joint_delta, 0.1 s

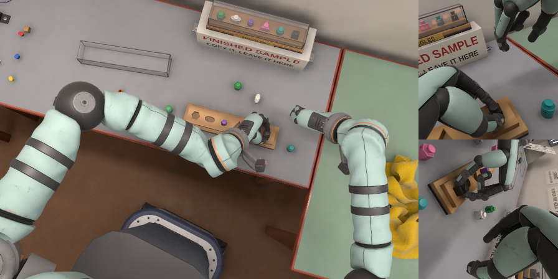R joints 60 45 -36 76 112 -78 -58, 617 -163 84, 41 6 -91, -15 99 0, 20, tips 13 17 105, 12 62 105, 5 36 62. L joints 91 24 -95 90 50 -67 154, 543 -99 39, 11 -50 -86, -98 -22 1, 4, tips 13 -28 104, 13 -51 105, 6 -38 53. Torso joints 214. Base. Camera 332 -52 1070, 13 7 -99, 45 -90 0

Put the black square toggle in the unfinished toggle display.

R500500500500500500500501t500500500i500500500m500500500 L499499500498498502499497t500499500i500501500m500500500 B500500500
